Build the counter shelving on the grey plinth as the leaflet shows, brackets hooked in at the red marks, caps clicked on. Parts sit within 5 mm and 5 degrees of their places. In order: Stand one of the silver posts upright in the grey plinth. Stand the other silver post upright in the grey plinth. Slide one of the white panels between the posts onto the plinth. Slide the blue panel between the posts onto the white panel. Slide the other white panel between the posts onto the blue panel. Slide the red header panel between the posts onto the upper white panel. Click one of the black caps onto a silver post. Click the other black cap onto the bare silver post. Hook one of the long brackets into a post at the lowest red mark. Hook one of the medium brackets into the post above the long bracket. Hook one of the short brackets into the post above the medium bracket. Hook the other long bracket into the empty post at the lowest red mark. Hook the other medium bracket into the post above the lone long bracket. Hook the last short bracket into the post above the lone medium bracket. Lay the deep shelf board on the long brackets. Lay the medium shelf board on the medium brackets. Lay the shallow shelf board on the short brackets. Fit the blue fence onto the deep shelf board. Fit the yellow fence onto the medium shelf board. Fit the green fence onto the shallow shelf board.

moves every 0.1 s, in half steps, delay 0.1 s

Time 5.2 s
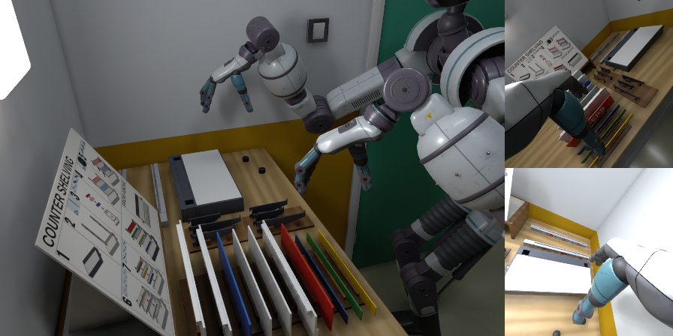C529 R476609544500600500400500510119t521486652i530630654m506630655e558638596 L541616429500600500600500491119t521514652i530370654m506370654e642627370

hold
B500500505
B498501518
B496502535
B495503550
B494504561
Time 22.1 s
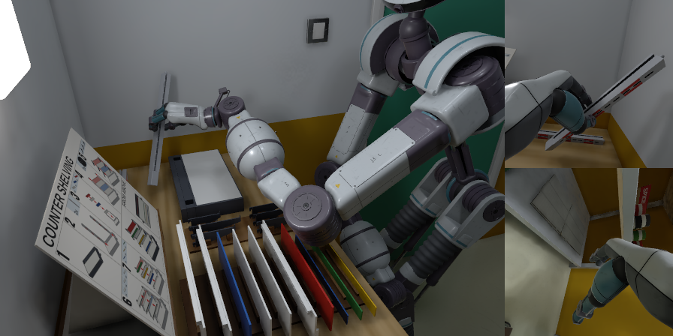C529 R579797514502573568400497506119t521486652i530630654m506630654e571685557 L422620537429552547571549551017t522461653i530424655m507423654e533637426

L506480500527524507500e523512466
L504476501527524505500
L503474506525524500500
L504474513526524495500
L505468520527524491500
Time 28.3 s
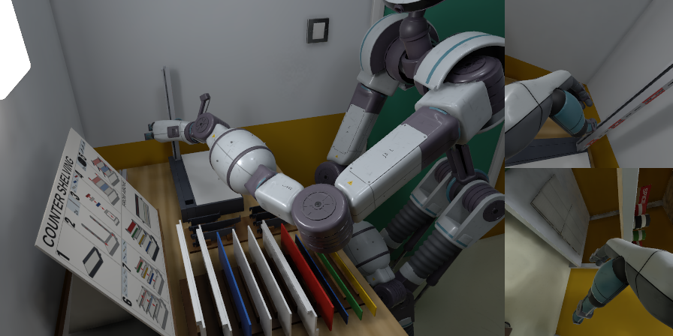C529 R579797514502573568400497506119t521486652i530630654m506630654e571685556 L422629539474546585596502528038t521471653i530412655m506411654e531620409

L457528464465502490500e466412497
L457530464463502491500e469422505
L457526464463502491500
L457530464465502490500
L457526467465502490500
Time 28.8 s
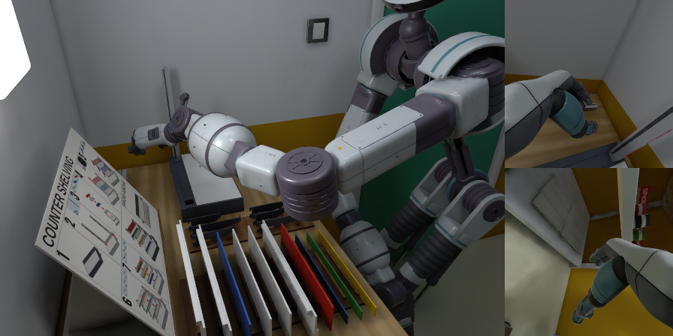C529 R579797514502573568400497506119t521486652i530630654m506630654e571685557 L410638528481572566597502525042t521473653i530411655m506411654e523600411

L459528470463502491500
L464526474465500492500e472454543
L465526475466500491500e474458548
L466522477465500490500e475462552
L471524478463498491500e475468558
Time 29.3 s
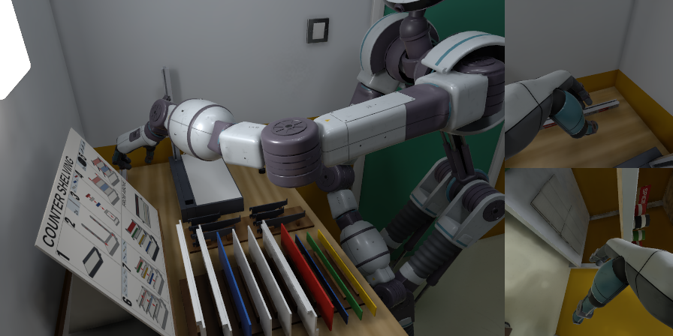C529 R579797514502573568400497506119t521486652i530630654m506630654e571685556 L401647519490591540597501524042t521473653i530411655m506411654e515588423

L471522481465498492500e478472560
L472520483466498491500
L475524483465498490500
L473524481463498491500
L473520484468498492500
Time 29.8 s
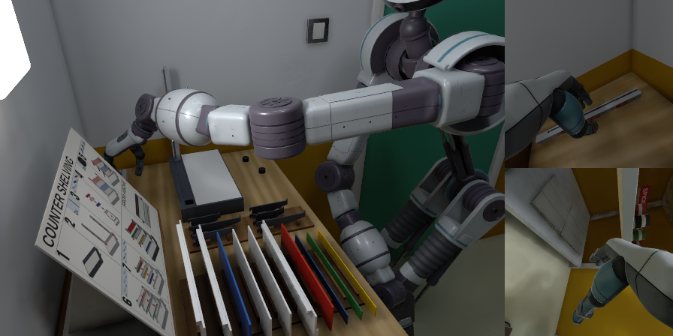C529 R579797514502573568400497506119t521486652i530630654m506630654e571684556 L393653512498600509597499525042t521473653i530411655m506411654e510583441

L476518487470500492500
L482516490476500495500
L489512491482500498500
L494506494
L497500497497498500500
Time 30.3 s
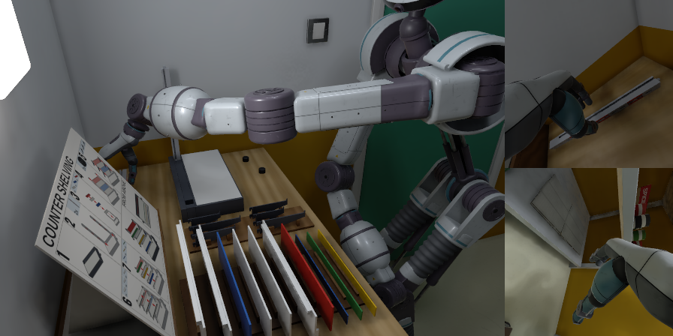C529 R579797514502573568400497506119t521486652i530630654m506630654e571684556 L389656508503599490597500525042t521473653i530411655m506411654e508583455

hold
hold
hold
hold
L499516499
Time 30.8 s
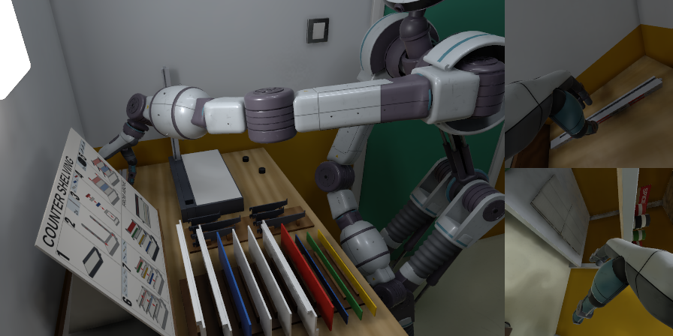C529 R579797514502573568400497506119t521486652i530630654m506630654e571684556 L389656508503599490597500526042t521473653i530411655m506411654e508583456

L499532496e500512503
L499544496500502500500e500518503
L497544497e503522506
L499538499e503520509
L500532500
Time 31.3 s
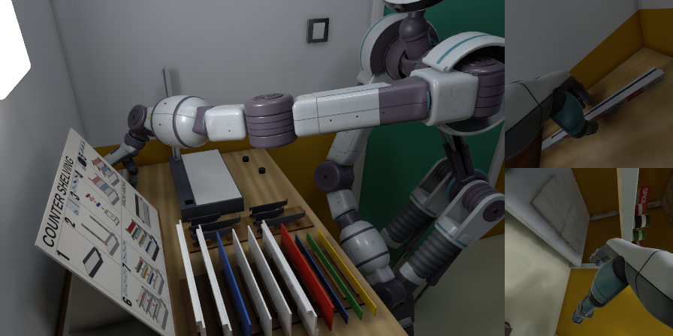C529 R579797514502573568400497506119t521486652i530630654m506630654e571685557 L389667508503599490597499525042t521473653i530411655m506411654e508588457

L500518500
hold
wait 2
Lt500497500i500502500m500501500
L499502499t500494500i500505500m500504500
Lt500494500i500505500
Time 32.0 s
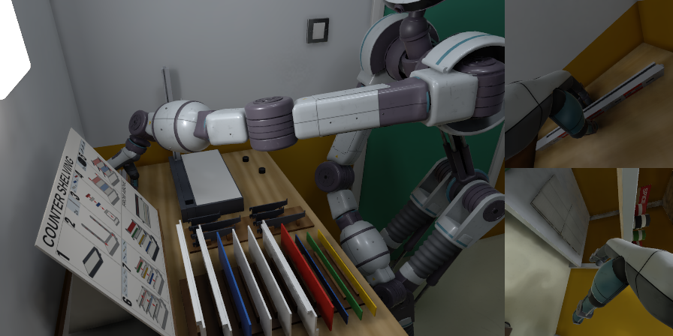C529 R579797514502573568400497506119t521486652i530630654m506630654e571685557 L389669508503599490597500525039t521471653i530412655m506412654e508590458

L500502500t500495500i500506500m500504500
L501502501t500496500i500506500m500504500
Lt500496500i500506500m500504500
L500502500t500496500i500506500m500504500
Lt500496500i500501500m500504500
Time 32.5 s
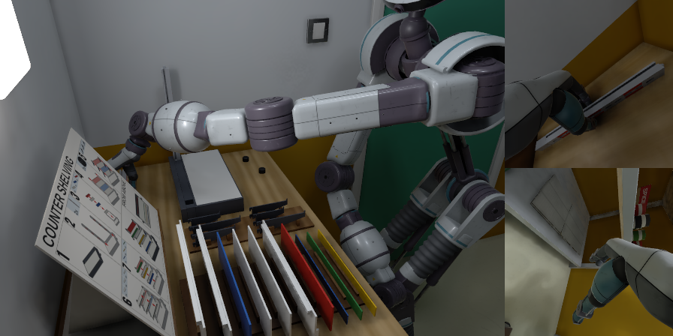C529 R579797514502573568400497506119t521486652i530630654m506630654e571685556 L389669508503599490597500525024t522464653i530420655m506419654e508590458

Lt500501500m500504500
Lm500505500
Lt501481495i500514496m500505498
L500498500t504462485i500526490m500510495
L500478500t507449475i499533485m501514493
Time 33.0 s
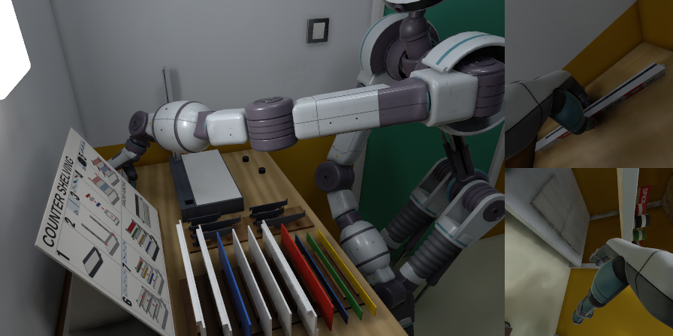C529 R579797514502573568400497506119t521486652i530630654m506630654e571685556 L389669508503599490597500525019t522462653i530423655m506423654e508590458

L500454500t506451475i499533485m501515493
L500424500m501516493
L503408500503500503500m500517492e498448472
L510406502513500504500t507453476e501448449
L518418502523500506500e507462427
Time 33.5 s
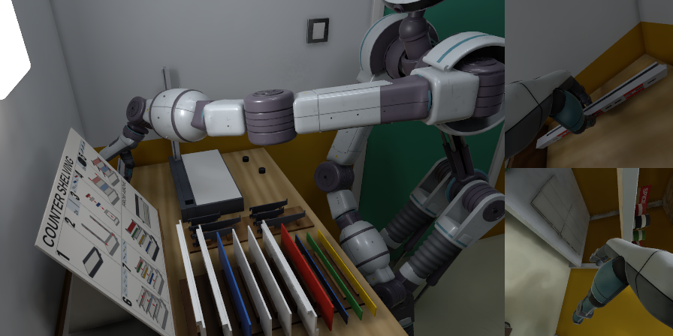C529 R579797514502573568400497506119t521486652i530630654m506630654e571684556 L389653508501600492597501525017t521460653i529423655m506422654e508579450

L523444503528500509500e513484415
L525466503532498510500e518500413
L528474500535498510500e521510410
L530470499537500512500e527512407
L537470495535500510500
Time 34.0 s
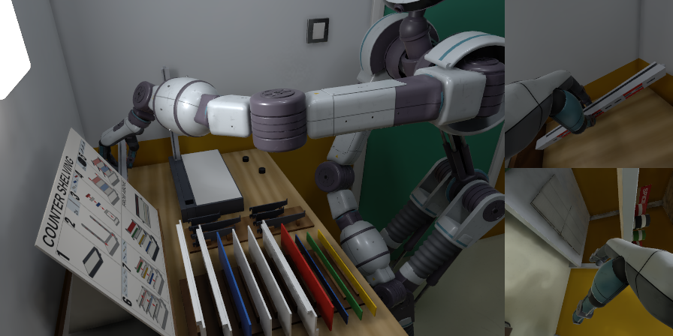C529 R579797514502573568400497506119t521486652i530630654m506630654e571685557 L395640510491598519596503527017t521460653i529423655m505422654e513579427

L543464487535500510500
L550460480535500510500
L554458473535500510500
L559454466535500510500e555520405
L563450461535500508500e562520406
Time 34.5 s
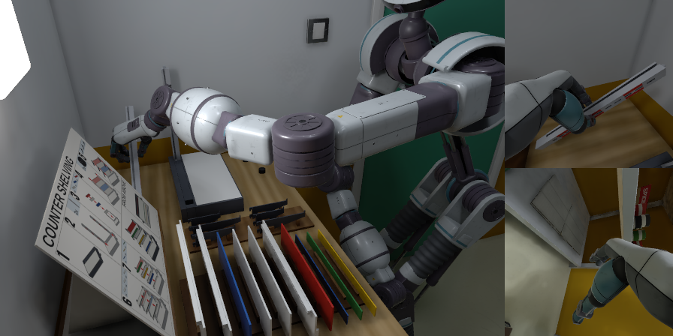C529 R579797514502573568400497506119t521486652i530630654m506630654e571685557 L408630507481585549596506528017t521460653i529423655m505422654e526585401

L569448459535500508500e569524408
L570448457537500509500e573526412
L569450456537500509500
L566450456535502510500
L563456459534502509500
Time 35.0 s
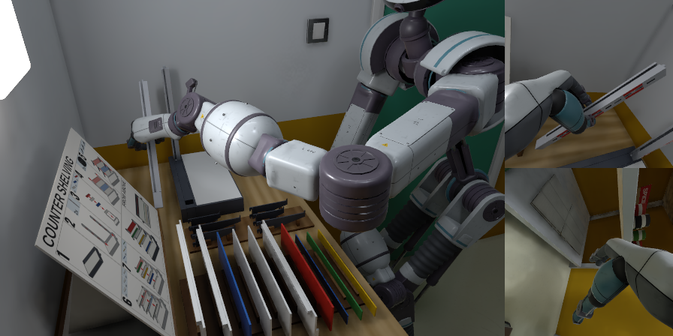C529 R579797514502573568400497506119t521486652i530630654m506630654e571684556 L426615497473562573595505531017t521460653i529423655m505422654e546592378

L560460461535502508500
L554464464537504509500e570534452
L549470467537504509500e567536460
L543476470535504508500e561544471
L540482472534504509500e558554480
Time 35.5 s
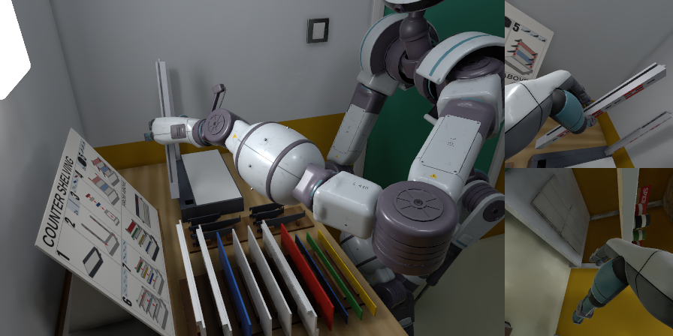C529 R579796514502573568400497506119t521486652i530630654m506630654e571684556 L441603488471533590595504530017t521460653i529423655m505422654e565603366

L534508478532504508500t509453476m501517492e554568490
L526532481527502507500e550576499
L517544489515502504500e534564506
L506542497507500502500e518542507
L500524500503500500500e506520506
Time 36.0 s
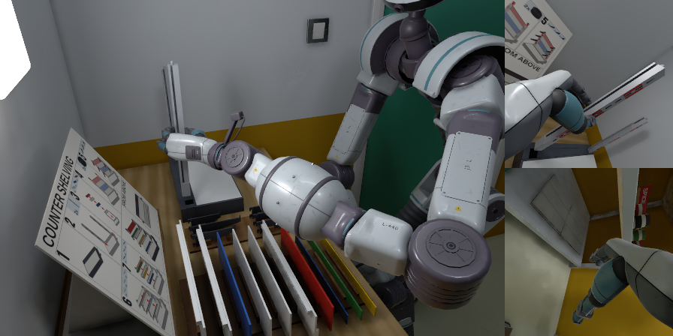C529 R579797514502573568400497506119t521486652i530630654m506630654e571685557 L448608483471512595596503528017t521460653i529423655m505422654e576618366

hold
L500500500
hold
L500502500
L501510501501498499500
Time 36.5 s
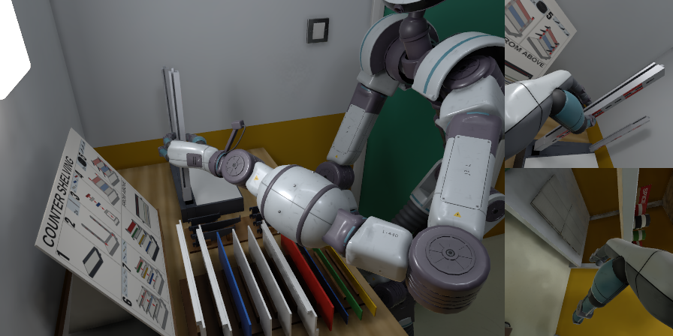C529 R579797514502573568400497506119t521486652i530630654m506630654e571685557 L448610483471511595596503528017t521460653i529423655m505422654e576619366

L503516503503496497500
L503520503503498497500
L501516501
L500516500
L500514500
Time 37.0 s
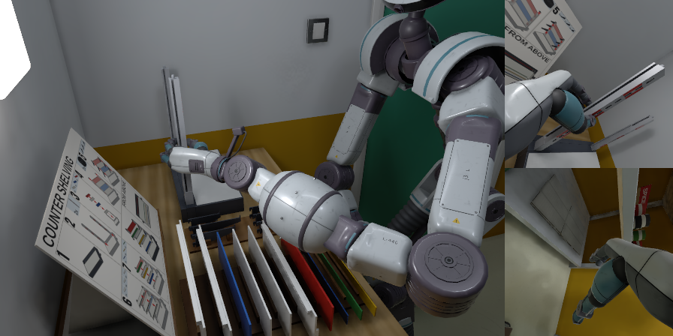C529 R579797514502573568400497506119t521486652i530630654m506630654e571685557 L448615483470510595595501530017t521460653i529423655m505422654e577624368

L501508501
hold
hold
L500498500
L500502500
L500518500
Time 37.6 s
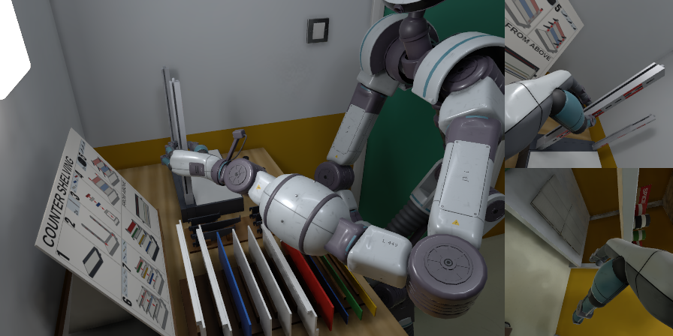C529 R579797514502573568400497506119t521486652i530630654m506630654e571685557 L448617483470510595595501530017t521460653i529423655m505422654e578625368

L500536500
L500544500
L500538500
L500522500
hold
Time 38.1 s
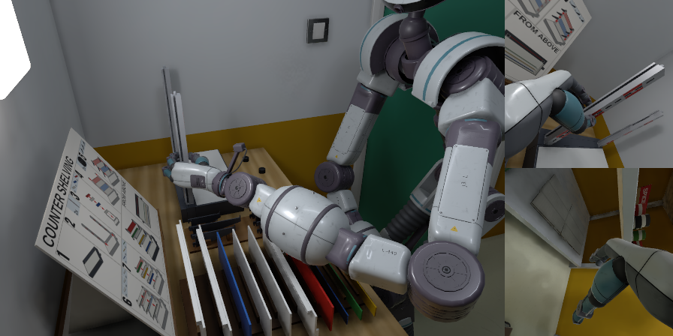C529 R579797514502573568400497506119t521486652i530630654m506630654e571685557 L448625483470510595595501530017t521460653i529423655m505422654e579631370

L500504500
L500504500
Lt505463484i500526489m501513494
L500506500t501487496i500509497m500505498
Lt500501500i499500500m500499500
L500506500i499499500
Lm500499500
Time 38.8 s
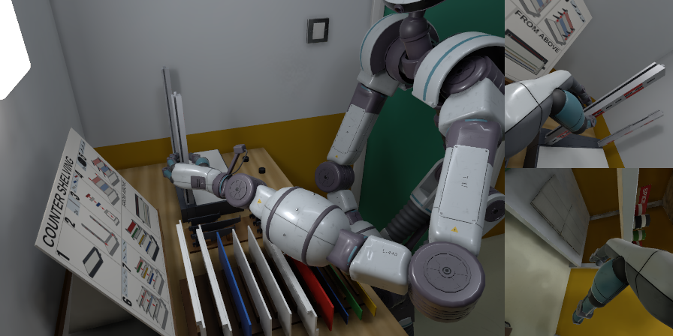C529 R579797514502573568400497506119t521486652i530630654m506630654e571685557 L448626483470510595595501530021t522462653i529421655m505421654e580631371

Lt499500500i500499500m500499500
L500500497t499502500i500498500m500497500
L506498480t499507500i500494500m500493500
L512494461t500511499i501491499m500491500
L516494454t500510500i501490500m500490500
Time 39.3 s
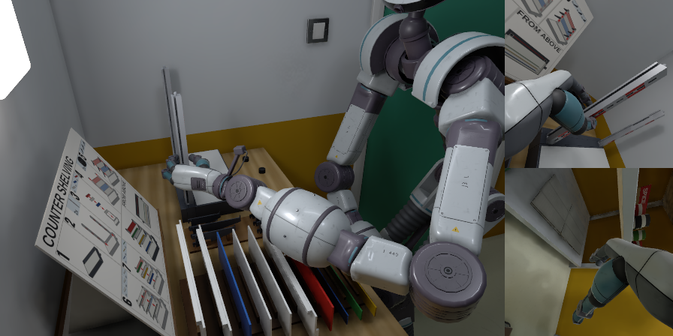C529 R579797514502573568400497506119t521486652i530630654m506630654e571685557 L449626480470510595595501530031t521467653i529416655m505415654e582629368

L513494459i500495500m501494500
L507496476i500498500m501498500
Lm500501500
hold
L499500501t500499500
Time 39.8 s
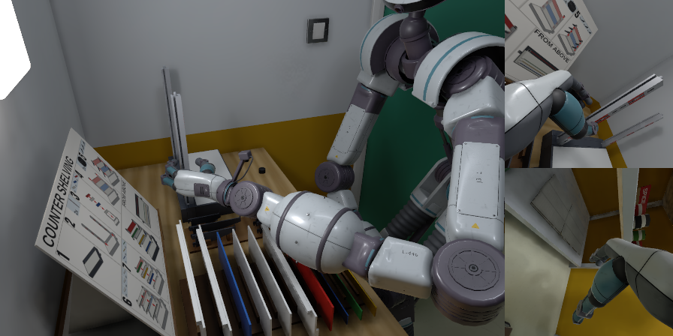C529 R579797514502573568400497506119t521486652i530630654m506630654e571685557 L452625473470510595595501530046t521476653i530409654m506409654e586625364

hold
hold
hold
hold
hold
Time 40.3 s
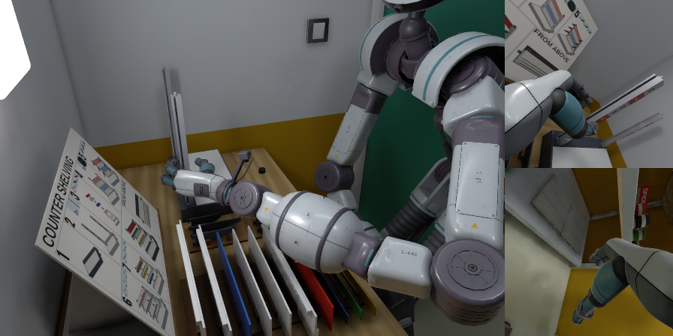C529 R579797514502573568400497506119t521486652i530630654m506630654e571685557 L452625473470510595595501530045t521475653i530409654m505409654e586625364

hold
hold
hold
hold
hold
hold
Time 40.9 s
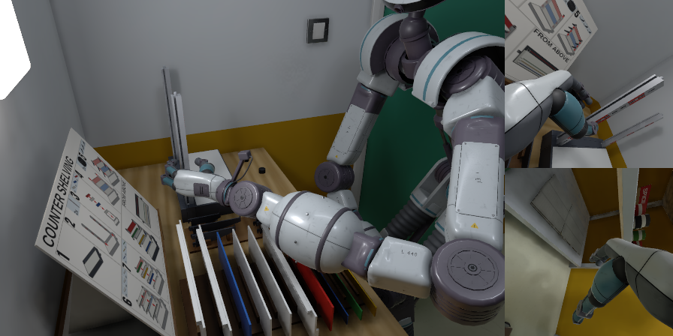C529 R579797514502573568400497506119t521486652i530630654m506630654e571685557 L452625473470510595595501530045t521475653i530409654m505409654e586625364

hold
hold
hold
hold
hold
hold
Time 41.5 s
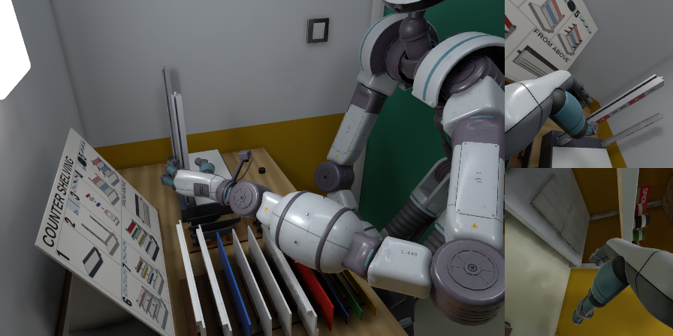C529 R579797514502573568400497506119t521486652i530630654m506630654e571685557 L452625473470510595595501530045t521475653i530409654m505409654e586625364

Lt500504501i499495502m500504498
Lt500515502i497483502m501519487
Lt500528501i494471500m502532466
Lt500532498i493470497m502527454
Lt500523496i495480496m502515461
hold
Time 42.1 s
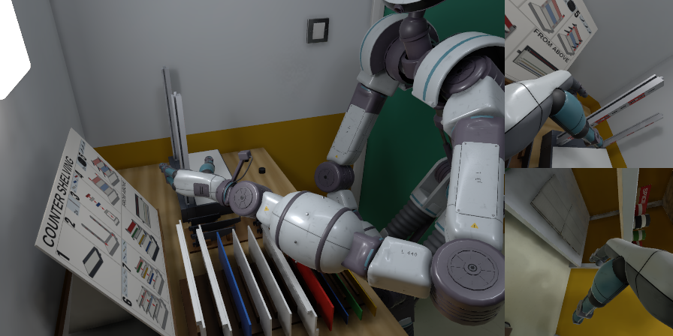C529 R579797514502573568400497506119t521486652i530630654m506630654e571685557 L452625473470510595595501530081t521510653i522373654m508444605e586625364

Lm501503491
Lm500500493
hold
hold
hold
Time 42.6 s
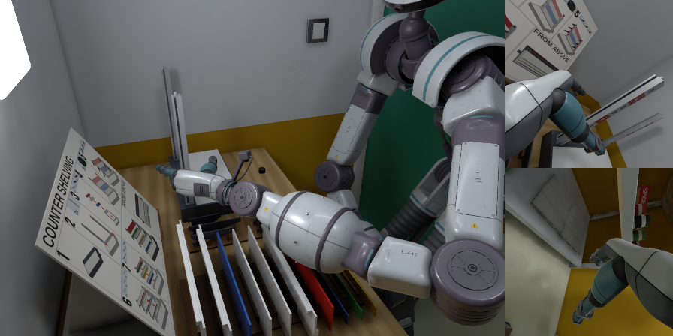C529 R579797514502573568400497506119t521486652i530630654m506630654e571685557 L452625473470510595595501530085t521513651i522371653m508445593e586625364

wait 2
L504496485493498498500t500491502i500502501
L509492469485496496500t501487502i500506502
L513486454476494493500t501485501i500509501e513410456
L518484444470492490500t500488500i500510501e516390454
L519484437468492490500t500489500i500509500e520384458
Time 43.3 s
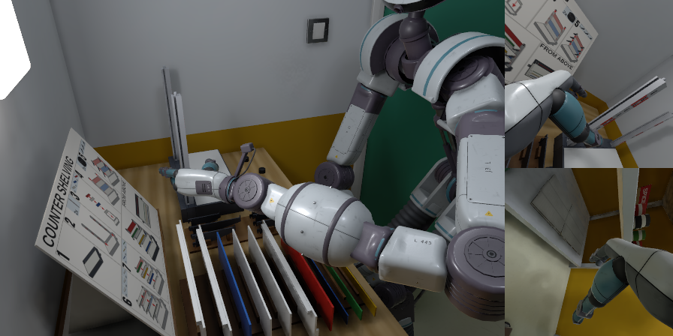C529 R579797514502573569400497506119t521486652i530630654m506630654e571685557 L454623464467526591594501534063t522497653i522381655m508445593e589609356

L519486437465492490500t500490500i500509500e525396465
L518486438463492488500t500489500i500510500
L518486441463494488500t500489500i500510500
L518486447463494488500t500490500i500510500
L516488448463494488500t500491500i500511500
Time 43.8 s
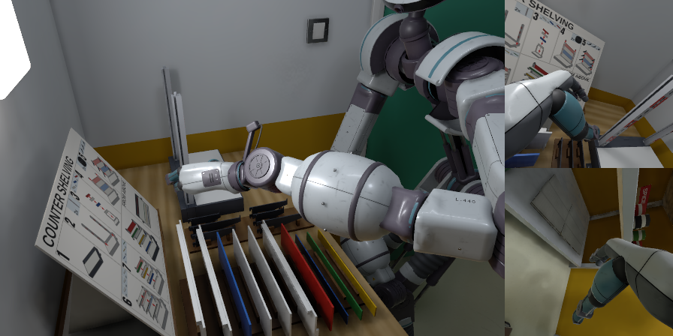C529 R579797514502573569400497506119t521486652i530630654m506630654e571685556 L459620446464557574591504541039t522480653i522397655m508445593e596587350

L515490449463494488500t500492500i500511500
L513490451463494488500t500492500i501511500
L513494451463494488500t500492500i501511500
L515494449463494488500t500491500i501511500
L516496445465494487500t500491500i501511500
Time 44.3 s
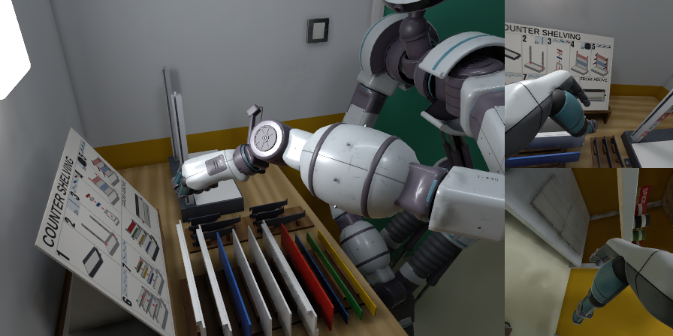C529 R579797514502573568400497506119t521486652i530630654m506630654e571685557 L463619431468581549589508544017t522468653i523415655m508445593e599581348

L515498441465494487500t500491500i500506500e501478499
L514502437465494487500t500497500i501506500
L514502434465494490500i500502500
L515508432466496488500t501489497i502513497m500500499
L515508435469496488500t500499500i500502500m500500501
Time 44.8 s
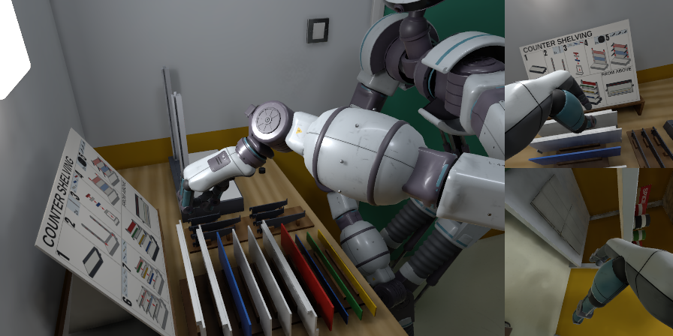C529 R579797514502573568400497506119t521486652i530630654m506630654e571685556 L469620412477596519588512546003t522458653i524426654m508445592e600577348

L511506448476496490500t500493498i501507498m500500499
L506504463483496494500t499504501i499496501m500500501
L502502482489498497500
hold
L500500500
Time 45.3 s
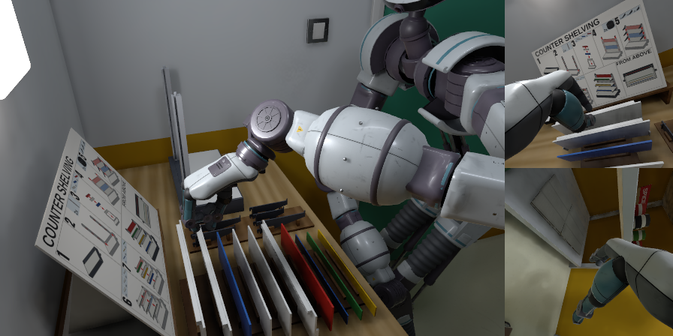C529 R579797514502573568400497506119t521486652i530630654m506630654e571685556 L471622403482598505588514546002t521458653i524426655m508445593e601577348

hold
B499500500
B491497502
B477493505
B463488508
B454485509
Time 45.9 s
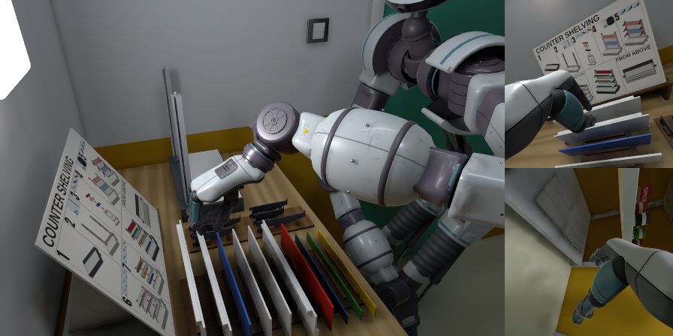C529 R587797517502573569400498505119t521486652i530630654m506630654e579685559 L479623404483598505587513547003t521459653i524426655m508445593e611577351

B451484510
B456485509
B467489507
L492506497501500499500 B482494504
hold
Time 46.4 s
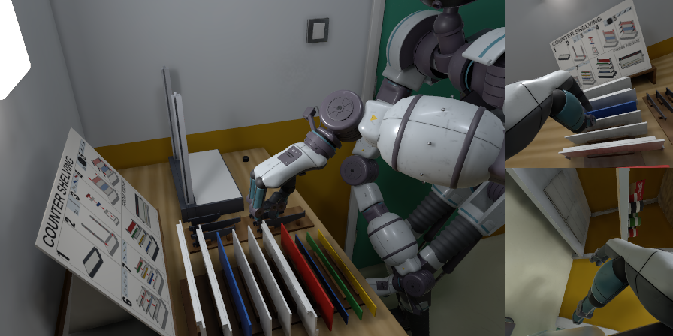C529 R608796525499573568400497502119t521486652i530630654m506630654e598685567 L505620410481598504586515550003t521459653i524426655m508445593e636577360

hold
hold
hold
L504496501
hold
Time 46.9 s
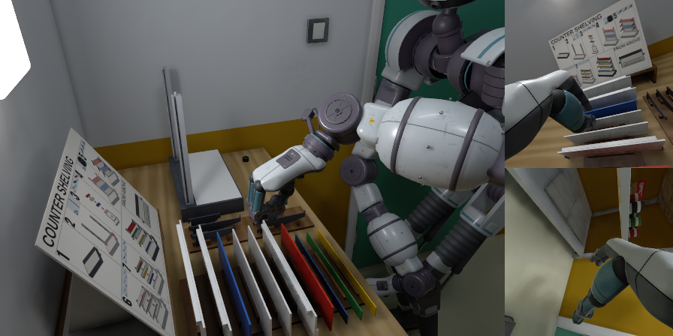C529 R607797525499573568400497502119t521486652i530630654m506630654e597685567 L503621409482598504586514550003t521459653i524426655m508445593e635577359

hold
hold
hold
hold
L500522497499500499500
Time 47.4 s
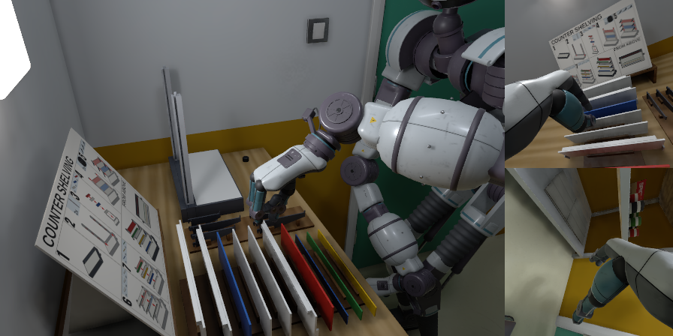C529 R607797525499573568400497502119t521486652i530630654m506630654e597685567 L503621409482598504586514550003t521459653i524426655m508445593e635577359

L500548494497498497500
L500572492496498496500
L500582492496500496500
L502572493497500497500
L501550496499500499500
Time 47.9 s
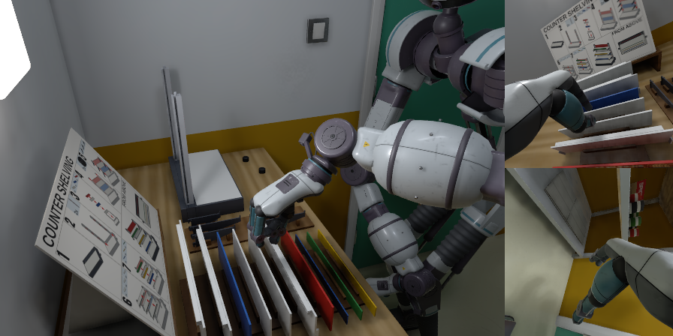C529 R607797525499573568400497502119t521486652i530630654m506630654e597685567 L503639407485599501586512550003t521459653i524426655m508445593e634581360

L501524499
L500508500
hold
hold
L499520499e496498501
L497538497
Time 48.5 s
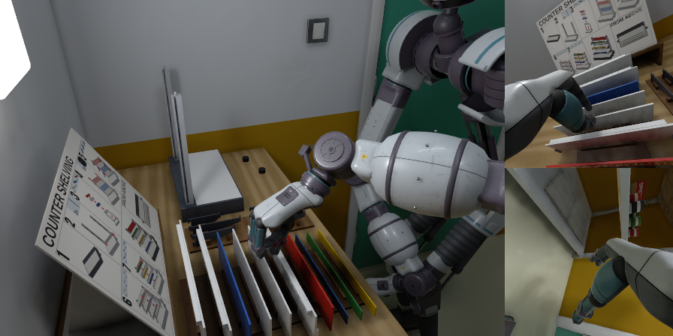C529 R607797525499573568400497502119t521486652i530630654m506630654e597684567 L504643407485599501586512550003t521459653i524426655m508445593e634582360

L500546497500498500500
L501540499
L500522500
L500508500
hold
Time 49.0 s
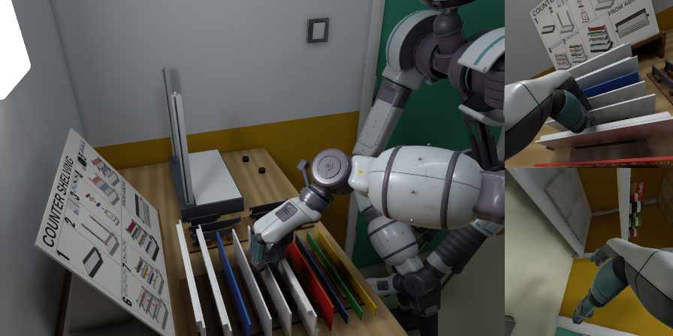C529 R607797525499573568400497502119t521486652i530630654m506630654e597684567 L503652406486599501585512551003t521459653i524426655m508445593e633584360

hold
Lt500497500i500503500
L500502500t500495500i500504500
Lt500495500i500504500
L500502500t500496500i501505500
Lt500496500i501505500
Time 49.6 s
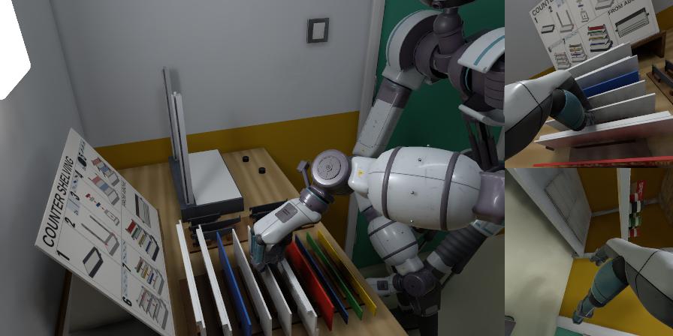C529 R607797525499573568400497502119t521486652i530630654m506630654e597684567 L503652406485599501585512551000t521454653i524429655m508445593e633584360

L500500500t500496500i501505500
Lt501492497i501509497m500500499
L500498500t503474488i505527487m500500496
L500478500t506458477i509541475
L500452500t508454473i510544471m500500496
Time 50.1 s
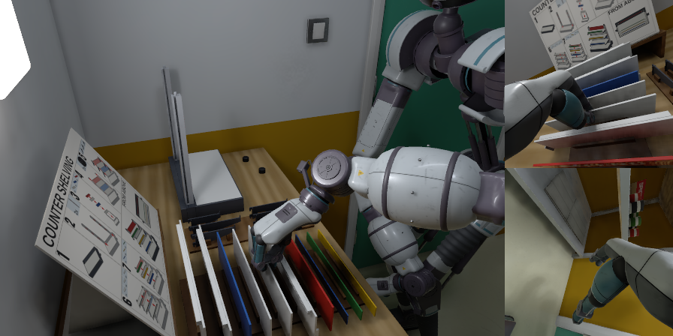C529 R607797525499573568400497502119t521486652i530630654m506630654e597685567 L503652406486599501585512551000t521451652i525434654m508445591e633584360

L500424500t508454474i510544471m500500496
L500406503m500500496e503472497
L496398513499502499500m500500496e493468498
L488398525m500500496
L477410545501502499500
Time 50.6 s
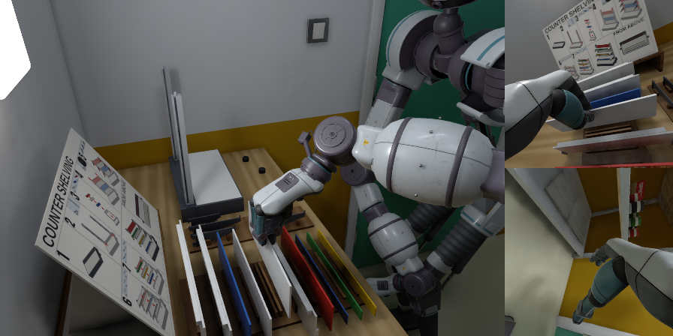C529 R607797525499573569400497502119t521486652i530630654m506630654e597685567 L503629408485599500586512550000t521450652i525434654m508445584e632578360

L469422563501504499500m501500496
L463432574500506500500
L462438579501504501500e422482526
L461440580503504500500m500499498e422476528
L462440581501504499500e420476533
